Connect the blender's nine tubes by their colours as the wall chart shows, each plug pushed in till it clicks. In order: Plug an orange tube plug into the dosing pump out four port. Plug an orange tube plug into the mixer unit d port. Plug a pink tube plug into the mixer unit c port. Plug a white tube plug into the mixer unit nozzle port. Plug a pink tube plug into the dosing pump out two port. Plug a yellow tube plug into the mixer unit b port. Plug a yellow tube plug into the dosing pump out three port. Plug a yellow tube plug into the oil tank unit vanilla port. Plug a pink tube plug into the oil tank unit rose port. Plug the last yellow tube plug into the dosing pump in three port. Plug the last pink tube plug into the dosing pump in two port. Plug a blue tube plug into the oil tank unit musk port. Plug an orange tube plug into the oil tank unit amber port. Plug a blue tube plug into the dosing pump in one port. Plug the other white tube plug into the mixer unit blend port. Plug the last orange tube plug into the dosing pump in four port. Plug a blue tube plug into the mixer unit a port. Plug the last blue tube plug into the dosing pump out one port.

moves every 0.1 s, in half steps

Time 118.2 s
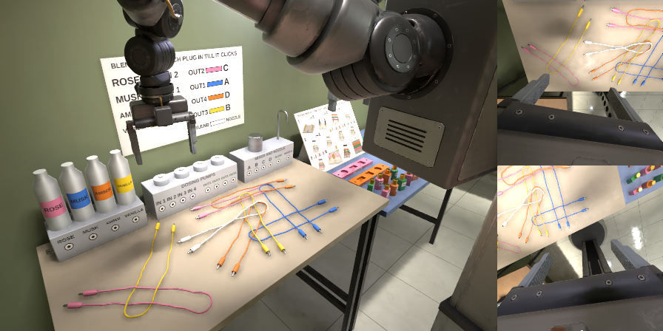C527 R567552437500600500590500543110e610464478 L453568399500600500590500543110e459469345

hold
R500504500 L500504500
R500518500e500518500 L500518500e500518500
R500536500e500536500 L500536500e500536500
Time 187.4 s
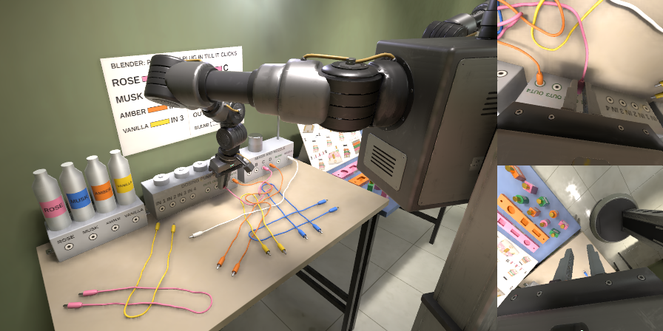C527 R633587470500600500521500402026e688495486 L475632471480595522424499435011e456530416

L492546526e504528507
L496528512e504516507
Le498506501
hold
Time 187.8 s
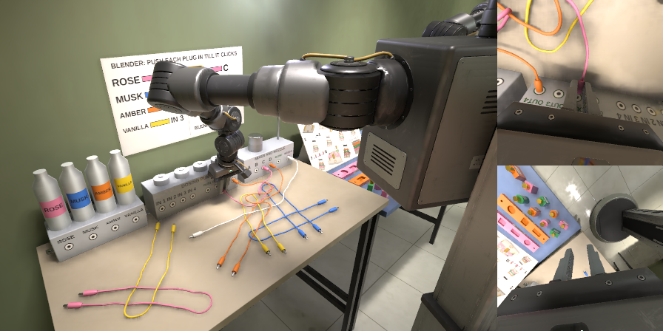C527 R633587470500600500521500402026e687494486 L475637473481595523422500437011e457533418

hold
hold
L497500502
L494500506
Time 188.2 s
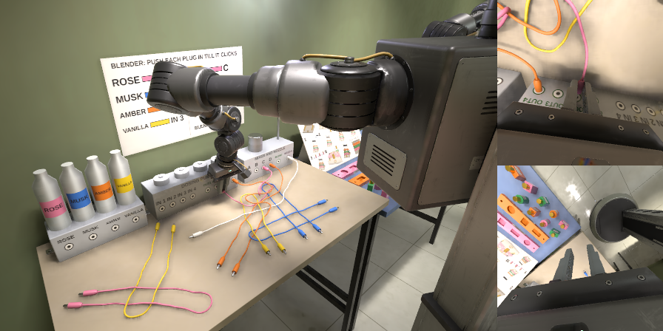C527 R633587470500600500521500402026e687495486 L474637473481595523422500437011e457533418

L493500511
L489500513
L487500517
L485500518
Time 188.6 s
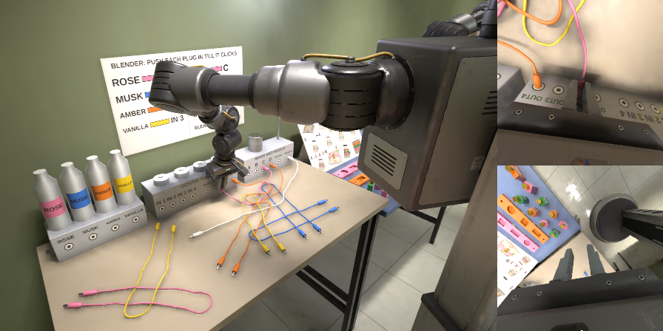C527 R634587470500600500521500402026e687495486 L472637476482596523422500437011e457534418

L484500519501500502500
L482500520
L484502519504500502500
hold
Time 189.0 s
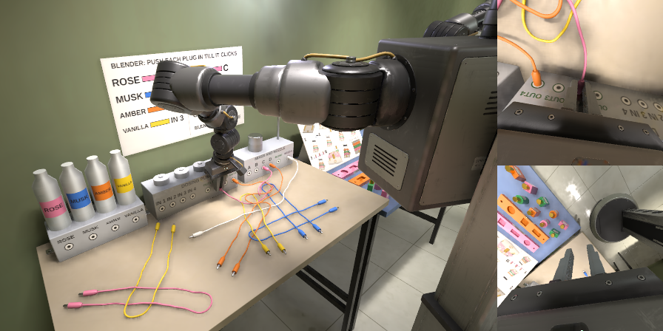C527 R634587469500600500521500402026e687495486 L471637477482596522422500438011e458534419

hold
hold
L494500506504498502514
L500500500
hold
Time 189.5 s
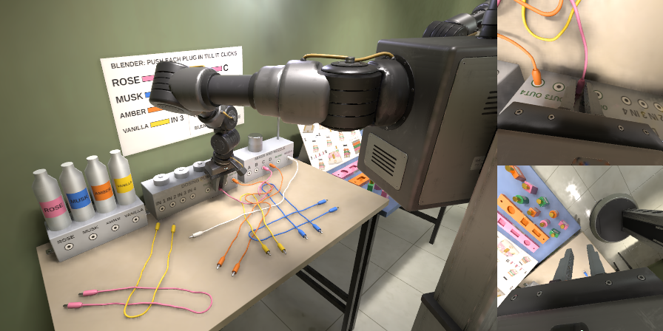C527 R633587470500600500521500402026e688495486 L471637477481595524422501437024e458534419

L503496493
L508470490500502500500
L515442482497502499500
Re500502500 L533424461489506493500e490450480
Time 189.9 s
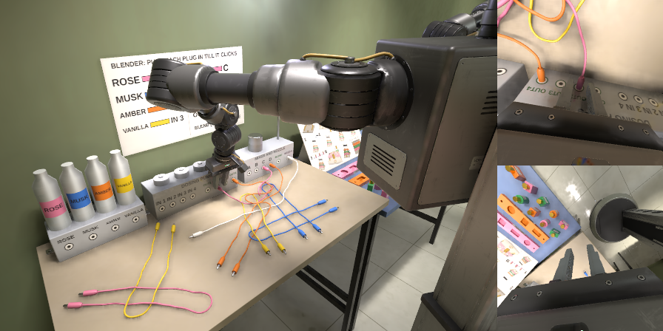C527 R633587470500600500521500402026e687495486 L473631475482595524422500438025e456531417

L553424437482510485500e491448477
L569442414475512482500
L579470398472512482500
L584490391470514481500
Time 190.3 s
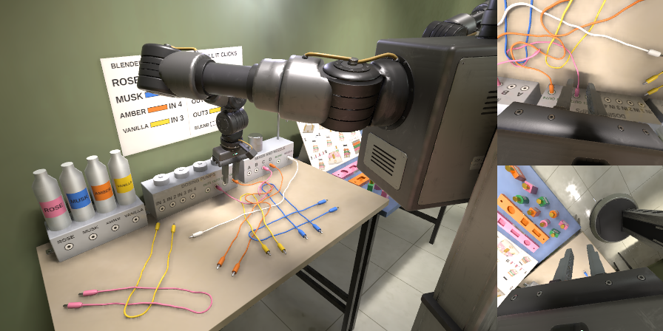C527 R633587470500600500521500402026e688495486 L486619459494599510417500444025e454523412

L583502389470514481500
L581508390471512483500e505504509
L583512389472512484500e508508516
L581514390472512484500e507516519
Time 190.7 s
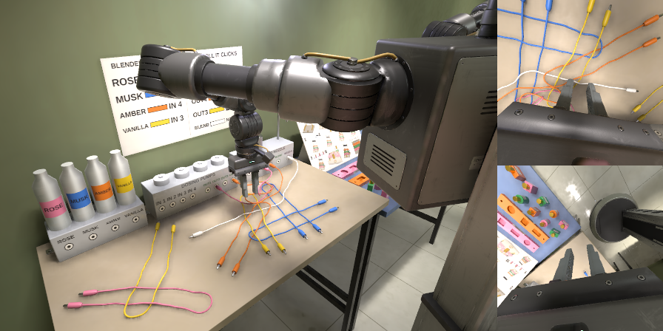C527 R633587470500600500521500402026e688495486 L502621437505599491412500452025e455524413

L578520390472512484500e510526524
L571530396473512486500e514534534
L562540406474510488500
L542546435483506492500
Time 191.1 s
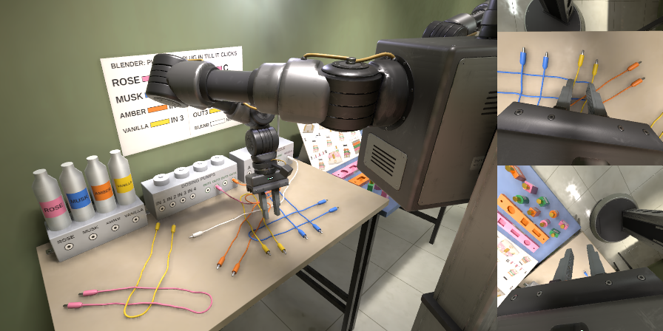C527 R633587470500600500521500402026e688495486 L517626416512595472409500459025e458531419

L522542463
L508526483
hold
L500500500500500500500
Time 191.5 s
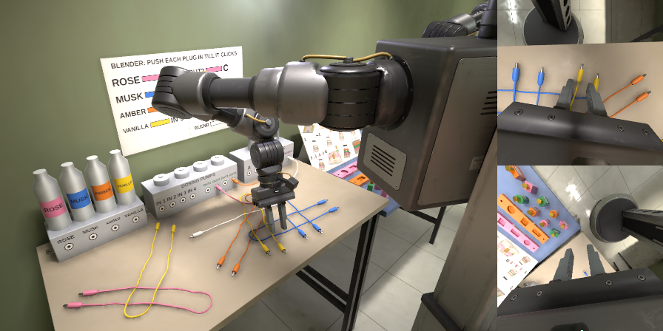C527 R633587470500600500521500402026e688495486 L519632411514594469408500460025e459537420

hold
L501500502
L502514496
L504536488
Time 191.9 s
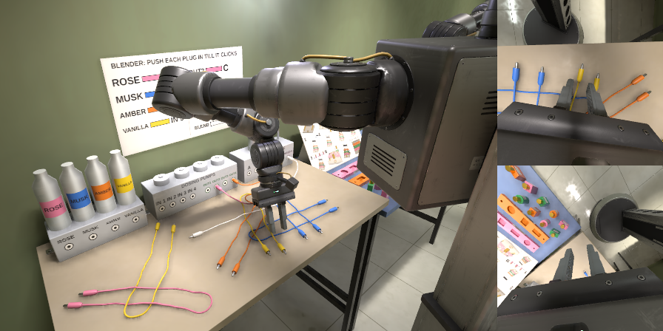C527 R633587470500600500521500402026e688495486 L520633411514594469408500460025e459537421

L507550481e504556495
L508552483e502558492
L507542484e506546494
L505526490500500500500e503524498
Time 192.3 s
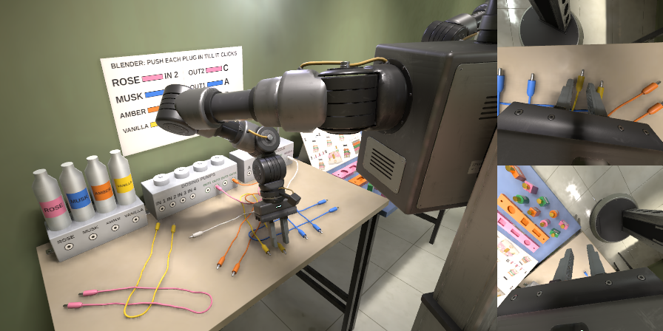C527 R633587470500600500521500402026e688495485 L521643407514594469408500460025e460548420

L501516495
hold
L500502500
hold
L500500500500500500475
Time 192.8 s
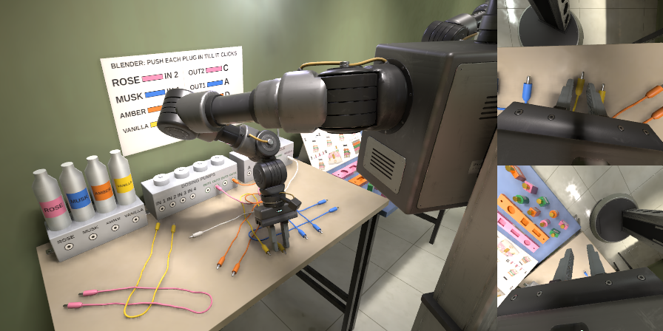C527 R633587470500600500521500402026e688495485 L521645407514594468408500460025e460549419

hold
hold
hold
hold
hold
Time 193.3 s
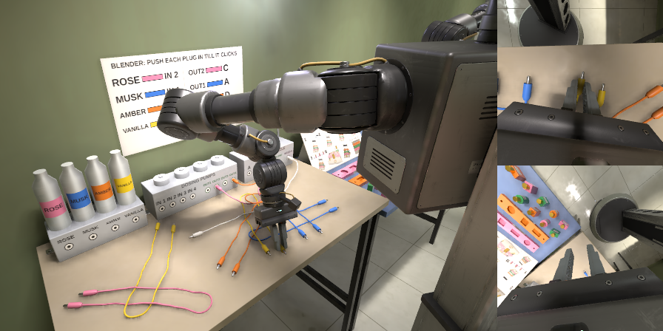C527 R633587470500600500521500402026e688495485 L521645407514594468408500460012e460549419

hold
hold
L501470506
L499438517500494500500
L497420546499472503500
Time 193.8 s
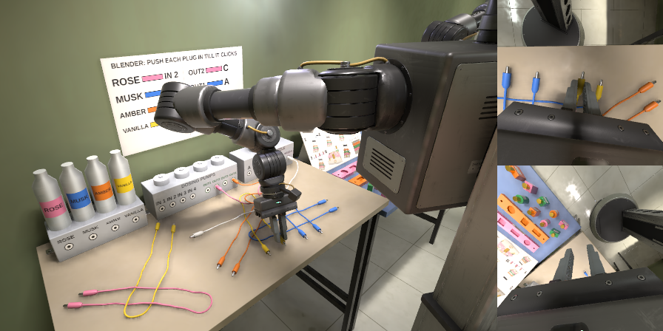C527 R633587470500600500521500402026e688495485 L521637409515594469410500457012e459545419

L495422573496448505500
L493434600494436506500
L490450614492430507500e500450507
L491464620491430505500
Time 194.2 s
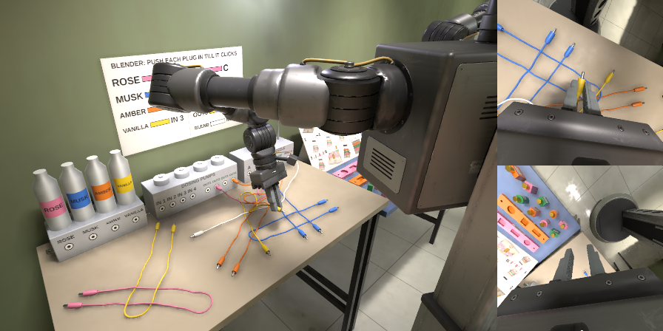C527 R633587470500600500521500402026e688495485 L519625430523594474439494421012e457534418

L490472623493430504500
L491478625493428504500
L491482625493426504500
L493486624492422502500
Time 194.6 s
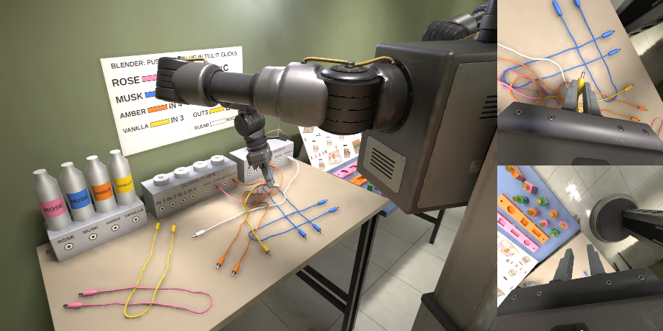C527 R633587470500600500521500402026e688495485 L518620456532593483486487402012e460531423

L492490622491420501500e518502529
L493492619490416499500e516504530
L493492616491414496500e516512523
L495496611492406495500e511516514
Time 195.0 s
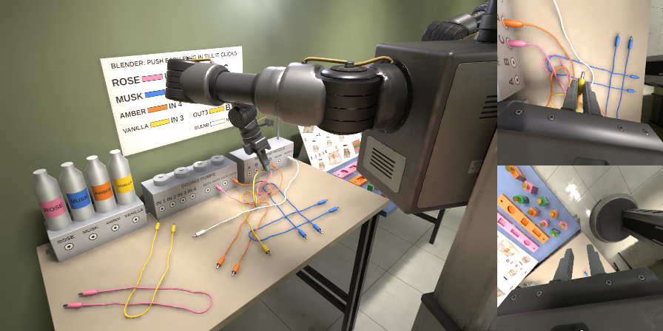C527 R633587470500600500521500402026e688495485 L516618481540592498545479413012e463532429

L494498602492402495500
L496500589493400492500
L497502577494396490500
L497506560497392488500
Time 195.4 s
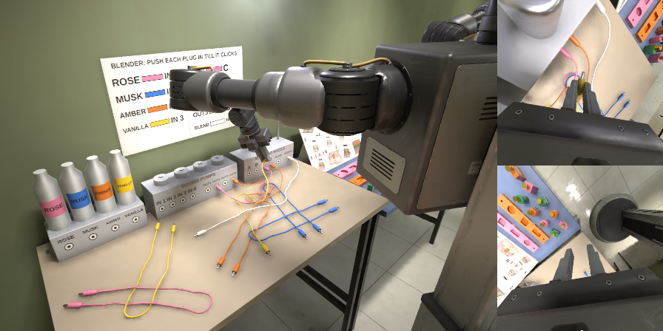C527 R633587470500600500521500402026e688495485 L516619499537590522590471466012e464537430

L496510544499392487500e490534480
L497520525502390487500e489532478
L496530509504394488500
L495552499505406490500
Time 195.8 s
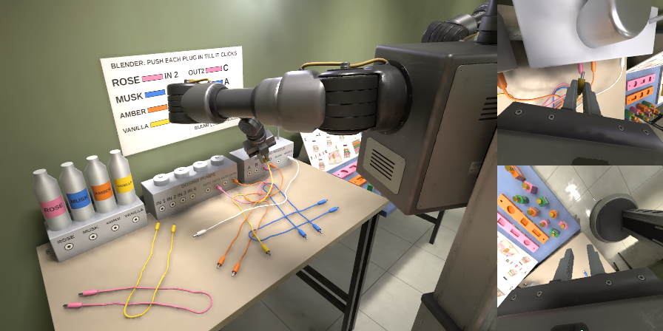C527 R633587470500600500521500402026e688495485 L515623503522588543588464529012e463545427

L491566496506426491500
L490568499504456495500
L490554503502482499500
L493532504
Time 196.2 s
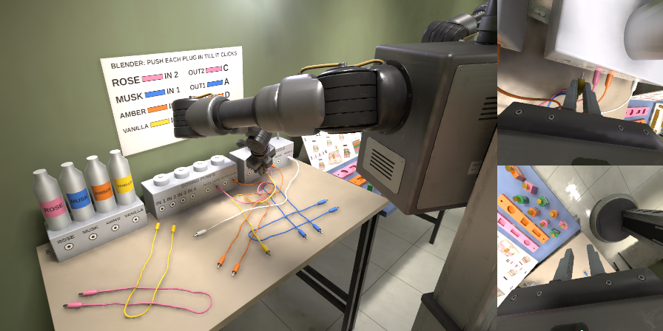C527 R633587470500600500521500402026e688495485 L513636504508586551571459558012e465554426

hold
hold
hold
hold
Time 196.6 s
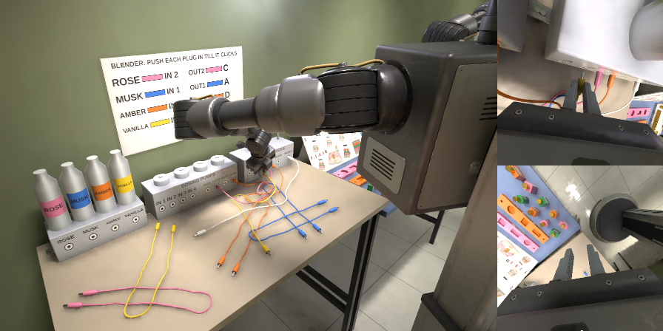C527 R633587470500600500521500402026e688495485 L513637504508586551571459557012e465555426

L497500502
L494500506
L492500510e503494505
L489500513e504494507
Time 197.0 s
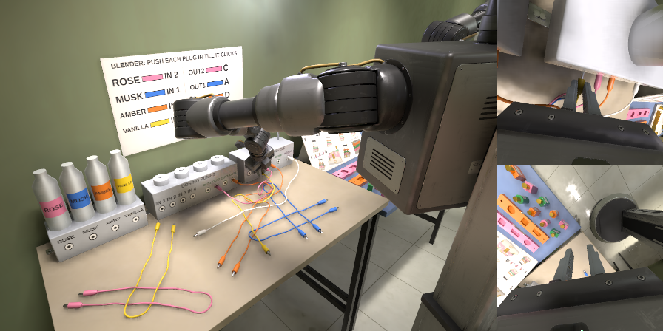C527 R633587470500600500521500402026e688495485 L511637505508586551571459557012e465555427

L489500516e504496507
L485500518
L485500521
L485500521
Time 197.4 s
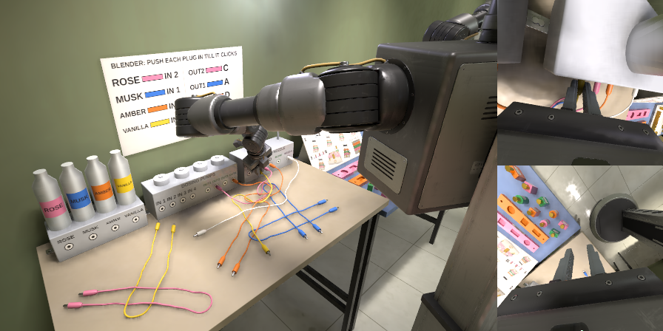C527 R634587469500600500521500402026e688495485 L510637507509586550572460557012e466554428

L485500521
hold
L489500513
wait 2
L495500508503498501514
L500500500
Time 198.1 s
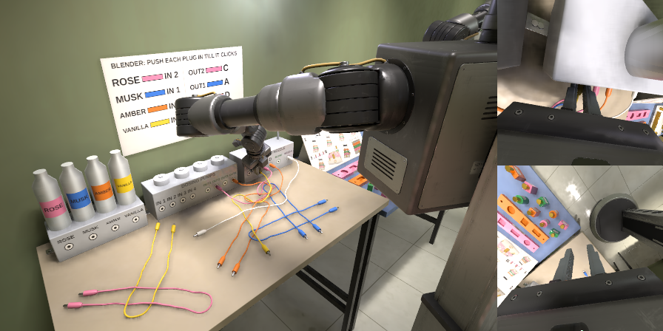C527 R634587469500600500521500402026e688495485 L509637508509586550571460557012e466554428

L502500499
L502494499
L505470490501506502500
L510440478499518503500
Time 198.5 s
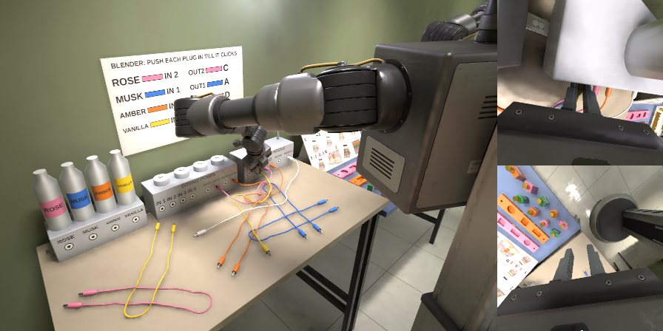C527 R633587470500600500521500402026e688495485 L509636507509586550572460557012e466554427

L516416453499548505500e468444470
L514424426496580509500e462440457
L511446409497600511500e462446448
L506468403498606513500
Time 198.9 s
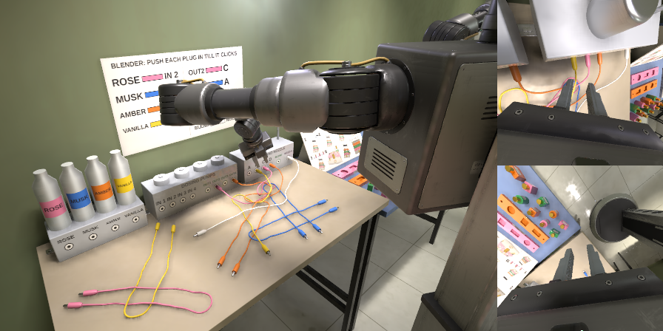C527 R634587469500600500521500402026e688495485 L512621494526588541592465516026e459543419

L502484396498608513500
L501492394500606512500
L501496390503604512500
L499498386506606510500
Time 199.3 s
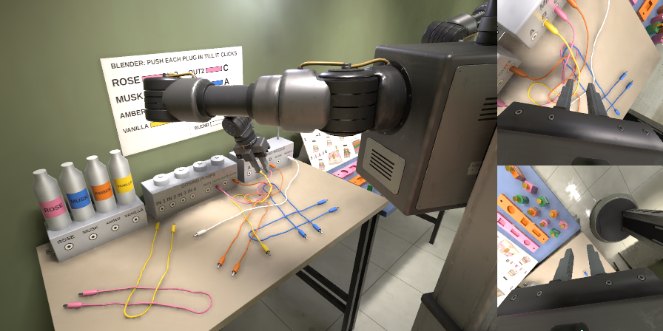C527 R633587470500600500521500402026e688495485 L512619473539591517581474448026e454538411

L496502385508606509500e491480477
L493504388510604508500e492480479
L491506389510602505500e491486482
L492508386509604504500e494492483
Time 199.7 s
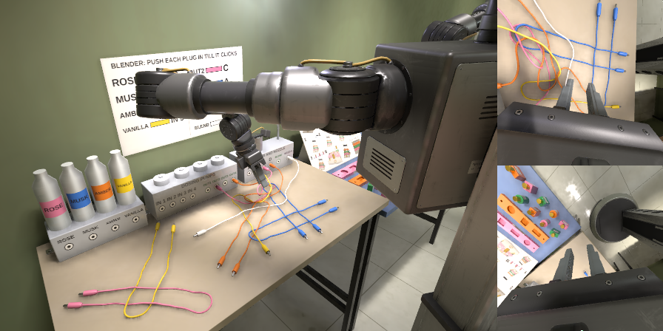C527 R633587470500600500521500402026e688495485 L511620450537593494525484405026e452534406

L492510390510602501500
L493512392511604498500
L491514393511606495500
L490518399510604494500
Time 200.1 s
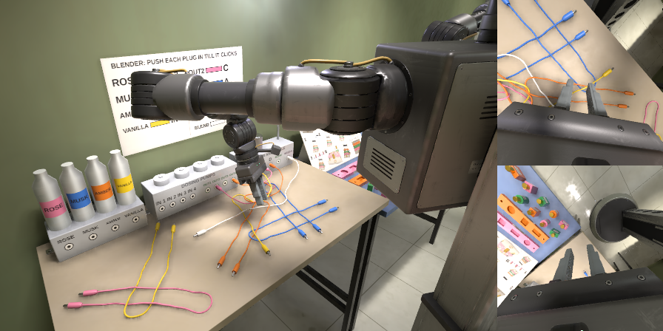C527 R633587470500600500521500402026e688495485 L509621431529594479462491408026e451535403

L491528407509600492500
L493534420508590493500e503514510
L500540442504558495500
L503540466501526497500
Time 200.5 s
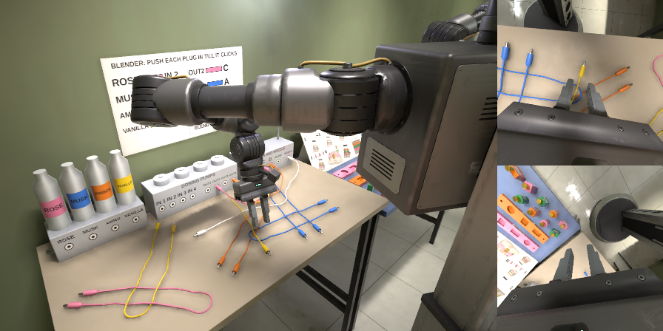C527 R633587470500600500521500402026e688495485 L508629412516594470411500454026e451538403

L501526483
L499510494
hold
hold
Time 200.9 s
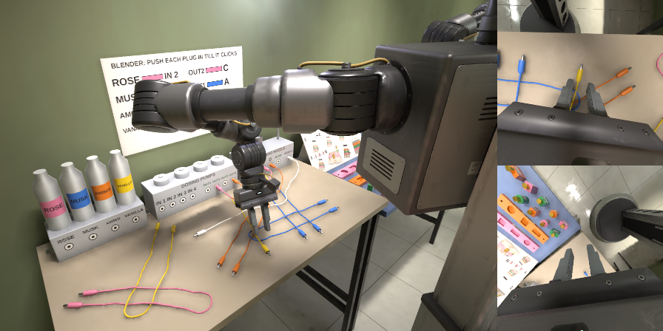C527 R633587470500600500521500402026e688495485 L508632409515594469410500456026e451540403

hold
hold
L505524492
L508548486
L508556483
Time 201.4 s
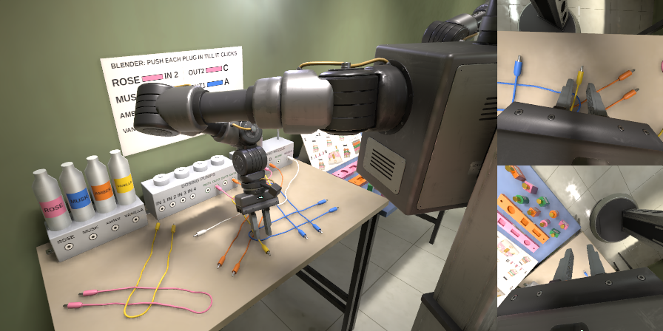C527 R633587470500600500521500402026e688495485 L509637408515594469410500456026e452543404

L508548486
L507534489
L505520492
L502510496
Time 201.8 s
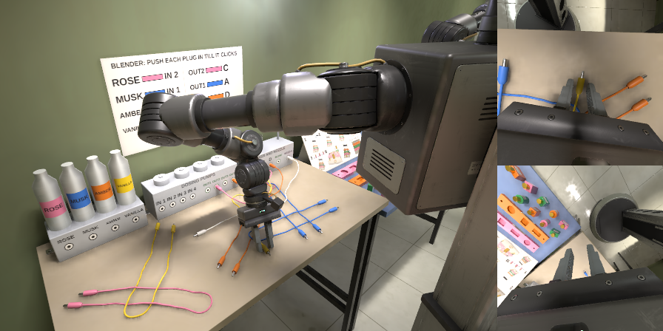C527 R633587470500600500521500402026e688495485 L510645406515594469410500456026e453548404

hold
hold
L500500500501500502474
hold
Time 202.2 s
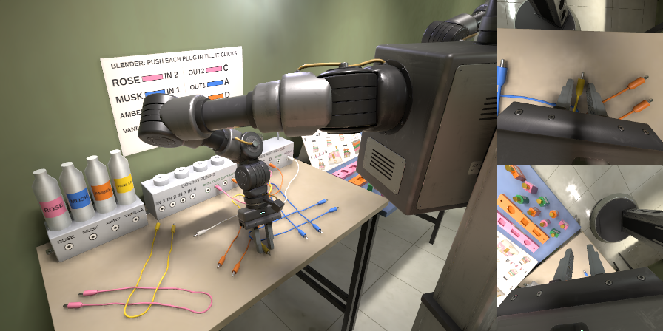C527 R633587470500600500521500402026e688495485 L510645405515594469410500456025e453548404

L500500500500500500500
hold
hold
hold
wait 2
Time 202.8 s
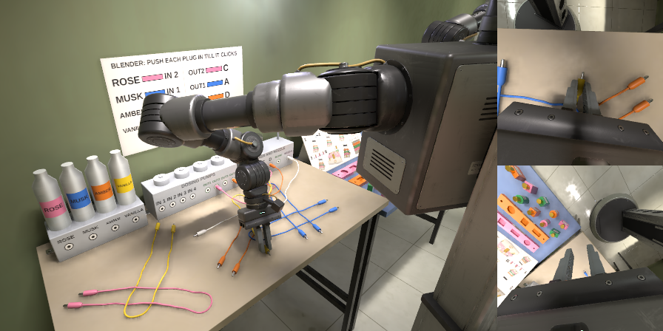C527 R633587470500600500521500402026e688495485 L510645405515594469410500456011e453548404

L498466501
L496430505500498500500
L493396516500490500500
L486380527498478501500e484426465
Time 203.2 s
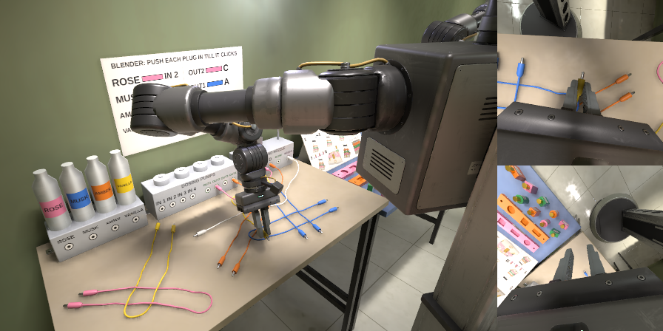C527 R633587470500600500521500402026e688495485 L509630408516594471412500452011e451542401

L477378547497460502500e487416459
L467388565497444502500e488428453
L458406581494432501500e493444462
L453420592494426501500e496458474
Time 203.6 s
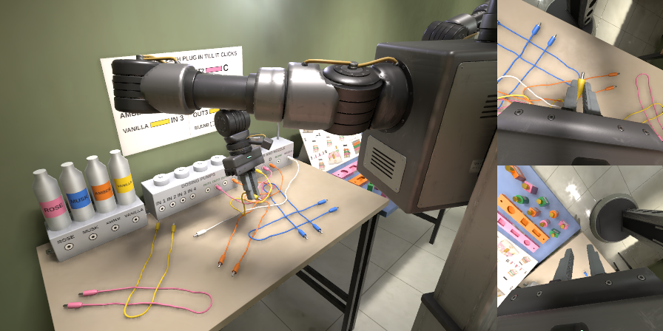C527 R633587470500600500521500402026e688495485 L501608422526594477439497421011e448527392

L449436601494420501500e501472490
L447444609496416500500e501476497
L445458610496414500500e506476510
L445466613496412500500e506478517
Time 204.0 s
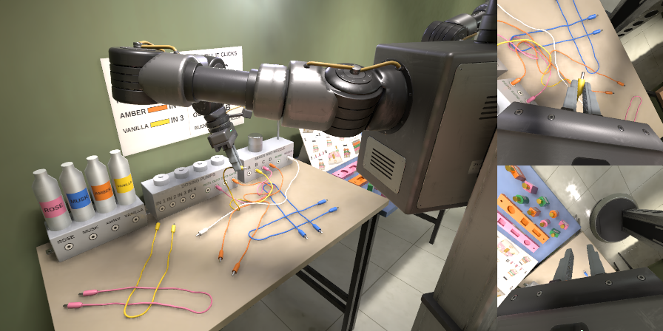C527 R633587470500600500521500402026e688495485 L490598444536593492495493400011e449521391

L445472613495406499500
L446476612496402498500
L448482607496398498500
L451486604497396495500
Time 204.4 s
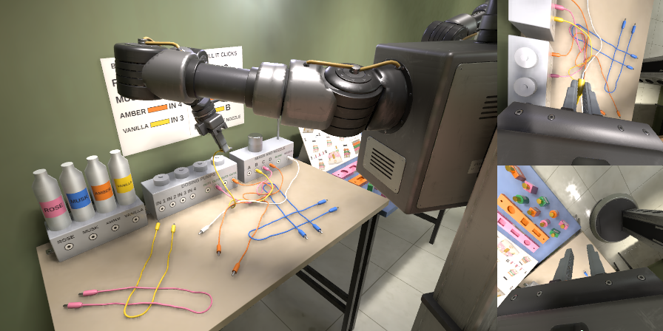C527 R633587470500600500521500402026e688495485 L479593467536592514561489421011e450520395

L458490596497392495500
L462494588500388496500
L472498573501386495500
L481504558503382493500
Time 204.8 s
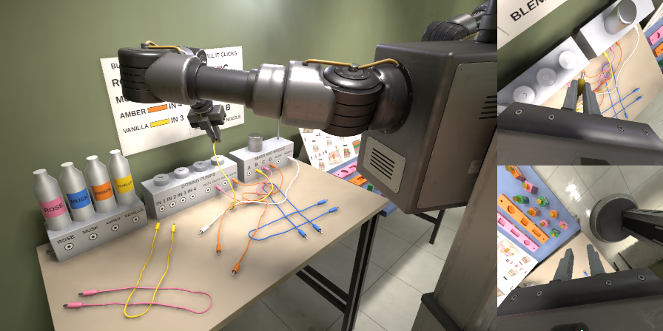C527 R633587470500600500521500402026e688495485 L473592482522592533596485478011e450522398

L497514537503382493500e503502512
L511526514504388495500
L534552486505412497500
L548580464505442497500
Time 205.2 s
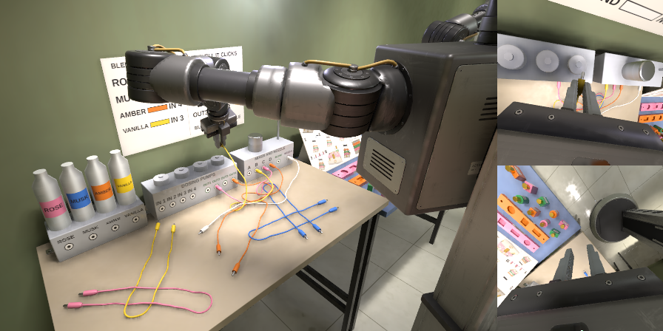C527 R633587470500600500521500402026e688495485 L475598486495590542584481551011e451524403

L547608458503470498500
L534622468
L519628481499498498500e506552517
L508622493
